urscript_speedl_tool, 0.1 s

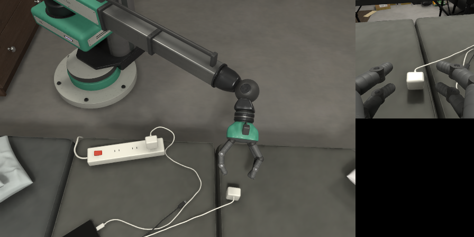R 179 793 355, -13 49 -86, -99 0 15, 63, tips 18 -39 146, 18 40 146, -18 40 146, -18 -39 146. Camera 893, 0 82 57, 100 0 0

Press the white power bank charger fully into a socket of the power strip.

speedl(in_tool([-0.015, 0.000, 0.008, 0.00, 0.00, 0.00]), a=5)
rq_move(127)
set_thumb([0.000, 0.000, 0.000])
set_index([0.000, 0.000, 0.000])
set_middle([0.000, 0.000, 0.000])
set_ring([0.000, 0.000, 0.000])
